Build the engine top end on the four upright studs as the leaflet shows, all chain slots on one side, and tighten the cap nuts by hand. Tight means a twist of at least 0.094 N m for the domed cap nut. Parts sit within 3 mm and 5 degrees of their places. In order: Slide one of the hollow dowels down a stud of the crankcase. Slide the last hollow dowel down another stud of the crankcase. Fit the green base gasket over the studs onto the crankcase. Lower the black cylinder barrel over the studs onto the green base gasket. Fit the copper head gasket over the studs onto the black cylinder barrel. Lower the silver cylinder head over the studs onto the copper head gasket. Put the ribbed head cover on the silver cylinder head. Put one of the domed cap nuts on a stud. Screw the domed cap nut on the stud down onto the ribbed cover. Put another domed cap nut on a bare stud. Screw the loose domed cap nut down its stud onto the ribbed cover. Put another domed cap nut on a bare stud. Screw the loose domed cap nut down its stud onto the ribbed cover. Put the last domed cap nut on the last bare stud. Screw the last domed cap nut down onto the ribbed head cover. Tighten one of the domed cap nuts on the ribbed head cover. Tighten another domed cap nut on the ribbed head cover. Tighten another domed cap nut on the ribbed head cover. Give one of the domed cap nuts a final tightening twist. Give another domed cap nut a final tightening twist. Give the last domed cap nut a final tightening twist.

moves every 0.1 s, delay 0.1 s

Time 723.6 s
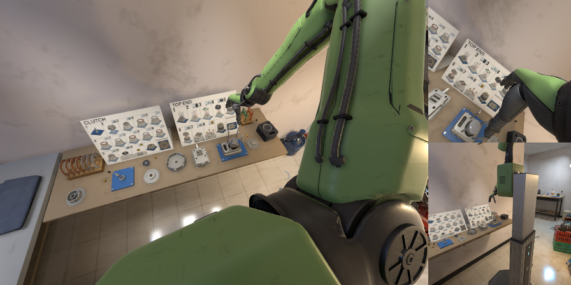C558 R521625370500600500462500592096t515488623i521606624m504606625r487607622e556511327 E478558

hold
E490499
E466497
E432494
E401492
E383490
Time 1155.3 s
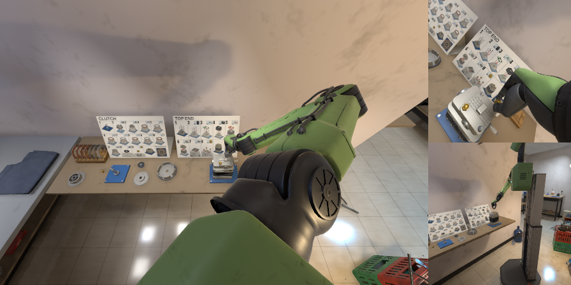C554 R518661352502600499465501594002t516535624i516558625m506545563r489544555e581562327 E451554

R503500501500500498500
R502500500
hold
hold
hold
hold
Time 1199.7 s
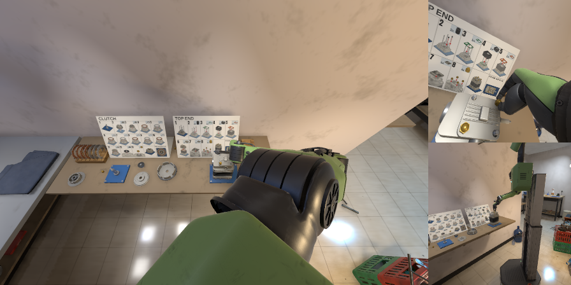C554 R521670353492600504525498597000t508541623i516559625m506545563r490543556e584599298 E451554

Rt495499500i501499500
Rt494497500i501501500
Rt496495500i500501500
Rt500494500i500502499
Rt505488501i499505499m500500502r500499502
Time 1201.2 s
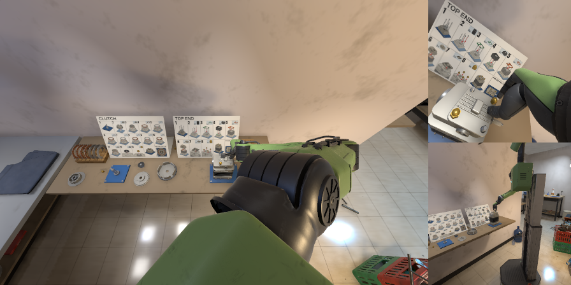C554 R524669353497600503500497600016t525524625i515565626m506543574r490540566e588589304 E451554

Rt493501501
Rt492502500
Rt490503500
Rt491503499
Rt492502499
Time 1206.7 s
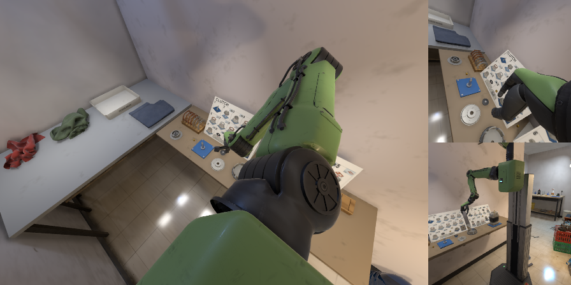C554 R513649350491599505497494600017t515524624i515569626m506543574r490540566e563549341 E451554

B563504560
B557503555
B550503548
B542502540
B532501530
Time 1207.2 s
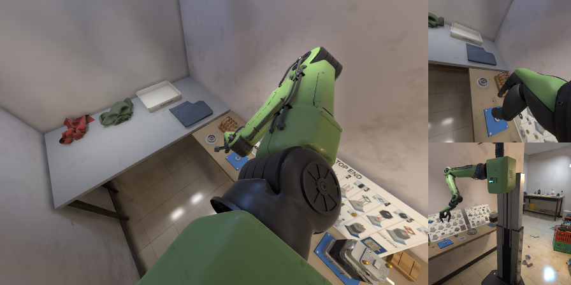C554 R513649350492600505497494600017t515524624i515569626m506543574r490540566e561549343 E451554

B521501518
R503499498 B510501510
R504499497
hold
hold
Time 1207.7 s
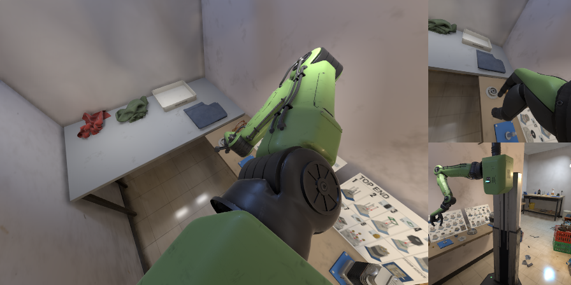C554 R513650350492600505497494600017t515524624i515569626m506543574r490540566e564549341 E451554

hold
hold
hold
hold
hold
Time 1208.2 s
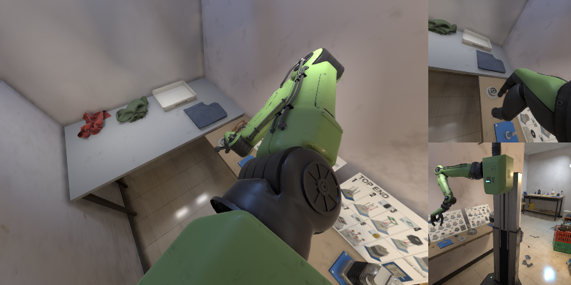C554 R513649350492599505497494600017t515524624i515569626m506543574r490540566e565549341 E451554

R510501523505503499500 B500500500
R519502547510507498500
R527504556510509498500e529519480
R531506555509510498500e531526475
R536509551508511499500e532537468
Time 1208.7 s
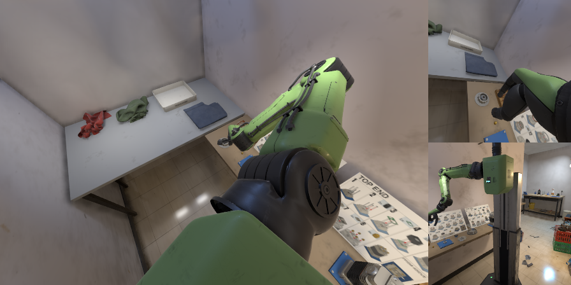C554 R522651368495598518507483598017t515524624i515569626m506543574r490540566e576557333 E451554

R539513545506512498500e527544466
R542521538504513498500e519550466
R542529531502513498500e509553467
R540538521498513499500e501555470
R535546511496512500500e491554472
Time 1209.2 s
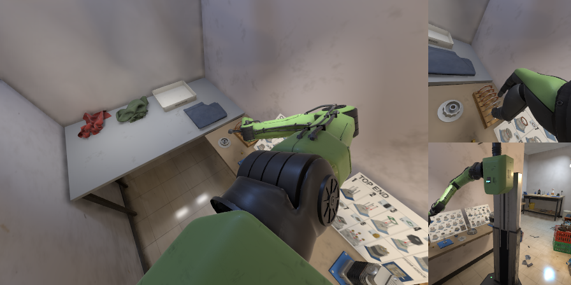C554 R544663389503597524528476593017t515524624i515569626m506543574r490540566e584583315 E451554

R525552499493510500500
R515556490492508500500
R503557482490506502500
R495553479491504502500
R494532486494502501500
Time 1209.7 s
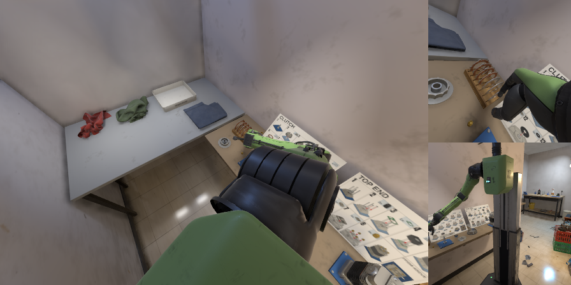C554 R553692384505599509542490590017t515524624i515569626m506543574r490540566e572609303 E451554

R498510495
hold
R500500500
hold
hold
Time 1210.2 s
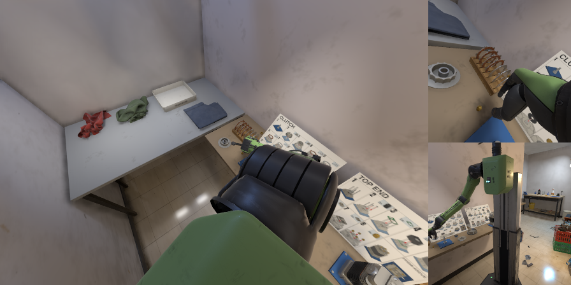C554 R552698382504600505543493590017t515524624i515569626m506543574r490540566e570610303 E451554

R499504500e501504500
R500511500e501511500
R500516499e501516500
R500514500e500513500
R500507500
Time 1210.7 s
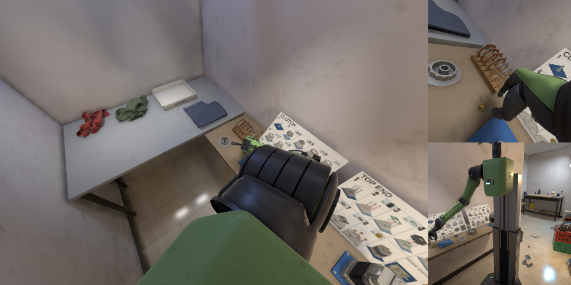C554 R552698382504600505543493590017t515524624i515569626m506543574r490540566e570611303 E451554

hold
hold
R494512503499496501500
R489524506498494502500
R489525505498494502500
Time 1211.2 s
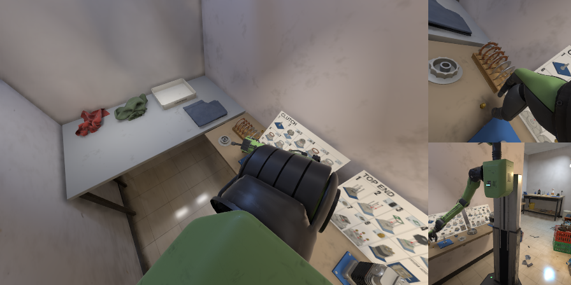C554 R550701383503600504540495592017t515524624i515569626m506543574r490540566e565614303 E451554

R493518503498495501500
R497513501499497500500
R498510500499498500500
R499508500499498500500
R500507500500498501500
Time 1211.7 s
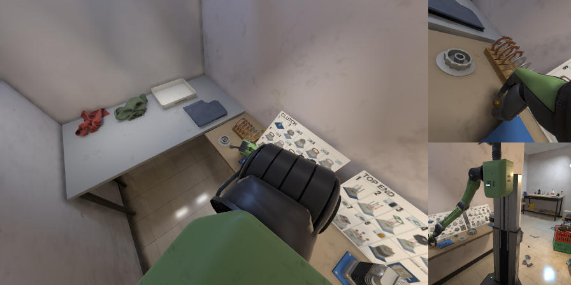C554 R547710384502600502534498594017t515524624i515569626m506543574r490540566e558617304 E451554

R501505500
R500502500
hold
R500500500
hold
hold
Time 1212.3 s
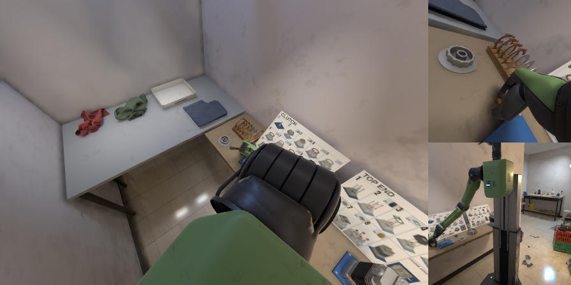C554 R548712384501600502532498595017t515524624i515569626m506543574r490540566e557618304 E451554

hold
hold
hold
R500500501
R501501501
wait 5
Rt501505500i500495500
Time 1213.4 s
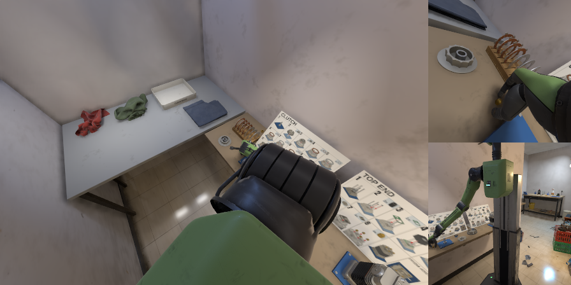C554 R548712384501600502532498595017t515524624i515569626m506543574r490540566e557618305 E451554

R500500500
Rt500505500i500494500
Rt500504500i500494500
Ri500494500
Rt500503500i501494500
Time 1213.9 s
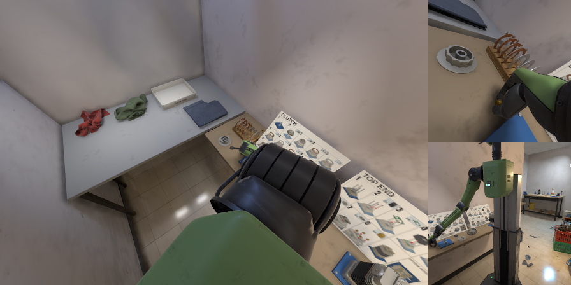C554 R548712384501600502532498595006t515531624i516561626m506543574r490540566e557618305 E451554

Rt500504500i501494500
Rt500504500i501494500
Rt500503499i500495498
Rt501508497i501491496m500500498r500500498
Rt501514495i502486494m500500497r500500497
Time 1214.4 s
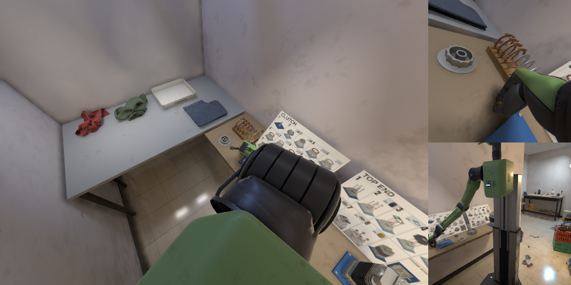C554 R548712384501600502532498595003t515532624i516556626m506543574r490540565e557618305 E451554

Rm500500497
Rt501514496m500500497r500500497
Rt501507498m500500497r500500497
Rt501508498i501492497m500500497
Rt500499502i500502502m500500505r500500505
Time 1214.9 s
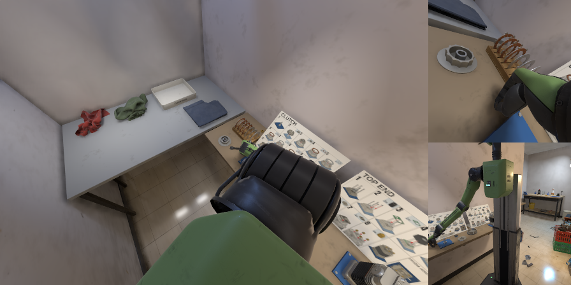C554 R548712384501600502532498595000t515539623i517550623m506543569r490540560e557618305 E451554

Rt500500502i500501502
Rt500502501i500500501
Rt500491500i498513500
Rt500486500i498518500
hold
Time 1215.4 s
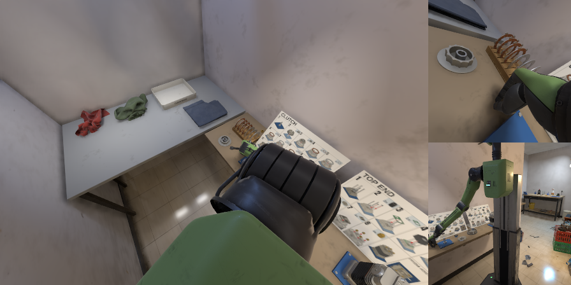C554 R548712384501600502532498595006t515532624i516561626m506543574r490540566e557618305 E451554

hold
hold
hold
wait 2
R501497500
R502492499
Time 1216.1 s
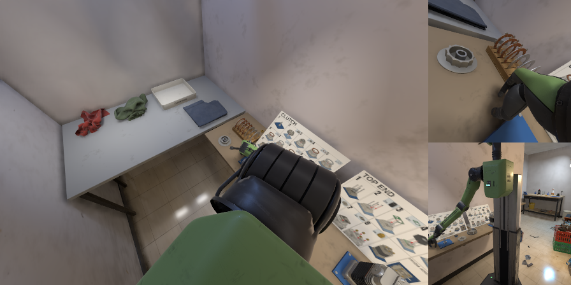C554 R548712384501600502532498595017t515524625i515570626m506543574r490540566e557618304 E451554

R503487498501500499500
R504483497502500499500
R504478497
R505474496503501499500
R505477496
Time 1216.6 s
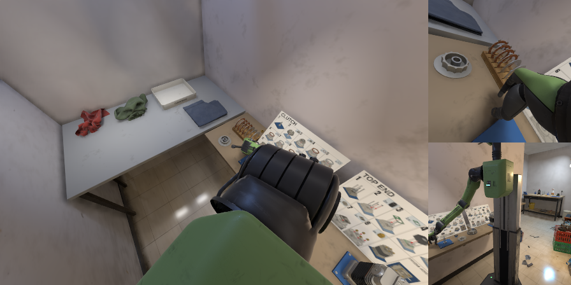C554 R550701383502600505533494594017t515524625i515570626m506543574r490540566e568612302 E451554

R503486497502500500500
R501493499
R500497500
R499499500
hold
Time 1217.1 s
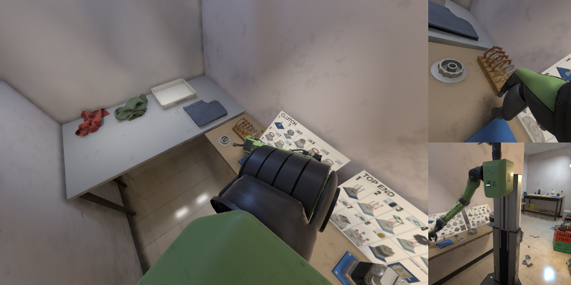C554 R551697382502600507533493594017t515524625i515570626m506543574r490540566e573609302 E451554

hold
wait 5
R492509483497497501500
R484519467494493502500
R484521465494493502500
R487517472495494501500
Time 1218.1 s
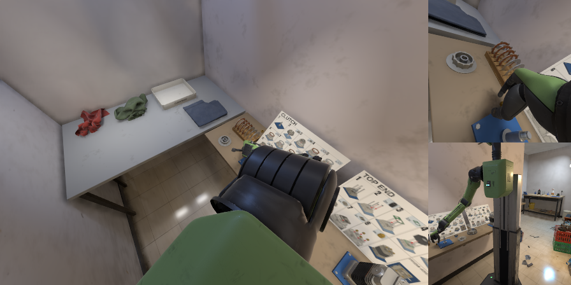C554 R546703372500600501526499596017t515524625i515570626m506543575r490540566e573612297 E451554

R490515480496496501500
R493513486497497501500
R496511491498498501500
R498509494
R498508497499499501500
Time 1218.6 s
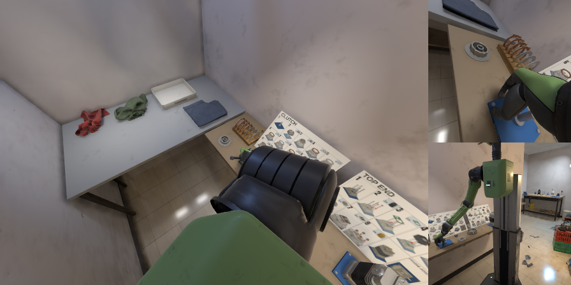C554 R543710365499600496521504598017t515524625i515570626m506543575r490540566e571615293 E451554

R499507498
R500505500
R500503500
R501502499i500499500
Ri500499499
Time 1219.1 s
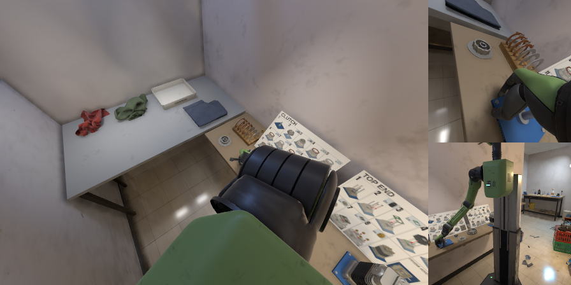C554 R543712364498600496520504598019t516524625i515570626m506543574r490540566e569616293 E451554

R501501500i500498499
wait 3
Rt499502499
Ri500498500
Rt498502499
Rt499505499i500496499m500500499
Rt500510498i501491498m500500497r500500497
Rt501515497i502486497
R501499500m500500497r500500497
R503495499t499513497m500500497r500500497
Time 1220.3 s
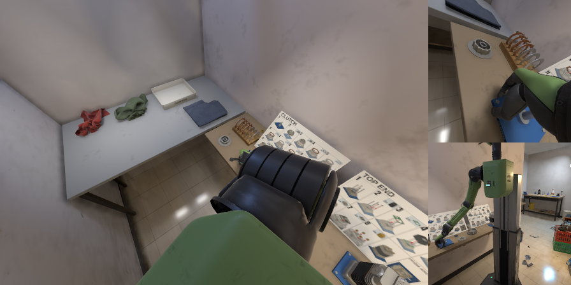C554 R543712365498600496520504598011t517529623i516565625m506543571r490541563e569616293 E451554

R505491499501500499500t498508498i500493498m500500497r500500497
R507486499t498503499i499497499m500500497r500500497
R507480498502500500500t498489502i498507501m500500502r500500505
R506475498502500500500
R505476499502500500500
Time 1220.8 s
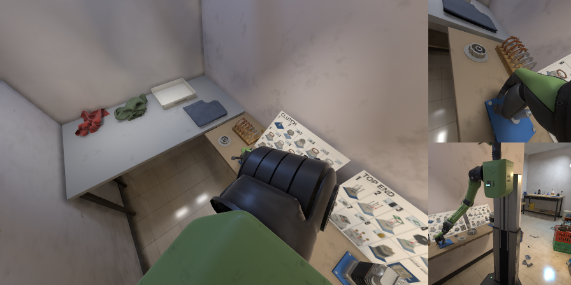C554 R545703364499600498520502598013t515528624i515567625m507543570r490540565e577610294 E451554

R502487500m500500502
Rm500500502
Rm500500502
Rm500500502
hold
R500499500
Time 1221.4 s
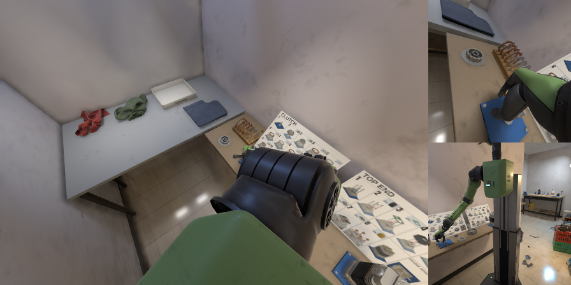C554 R546700364499600499520501598018t515524624i515569625m507543574r490541566e579607294 E451554

R500498500
R500498500
hold
hold
R509501511501512499500
R518502522502524497500
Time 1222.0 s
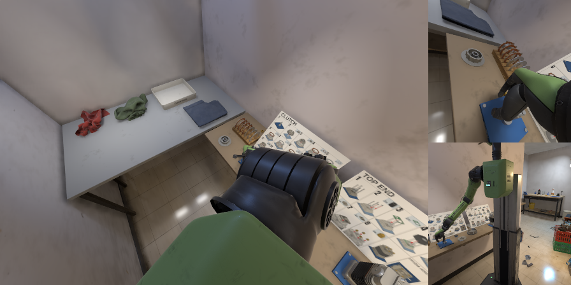C554 R546700365499600500522501598018t515524624i515569625m507543574r490541566e579607295 E451554

R520501525502529496500
R519499522503529497500
R518497518503527497500
R517495513503525497500
R513495509502522497500
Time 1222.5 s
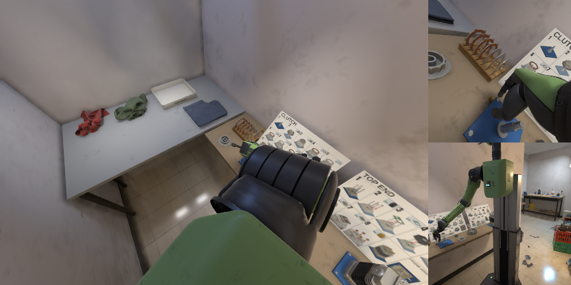C554 R557700376505600504567494574018t515524624i515569625m507543574r490541566e568613302 E451554

R510496506502517498500
R506497503501511499500
R503497501500506499500
hold
R501499500500501500500
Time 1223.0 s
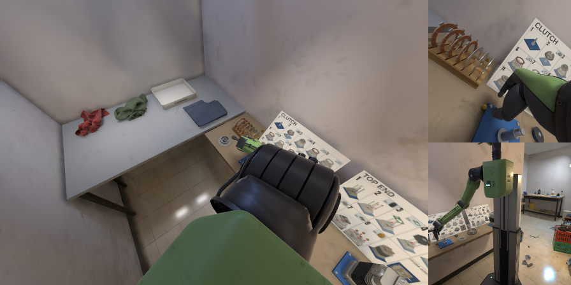C554 R560698378509599504582490556018t515524624i515569625m507543574r490541566e564614305 E451554

hold
hold
hold
hold
R499510505499500502500
R498520509498500504500
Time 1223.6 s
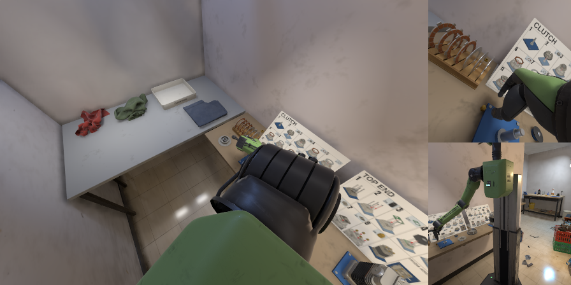C554 R561699379509599504582490556018t515524624i515569625m507543574r490541566e562615305 E451554

R497522508498500505500
R497517505499500504500
R499512502499500503500
R500509500499500502500
R500507500
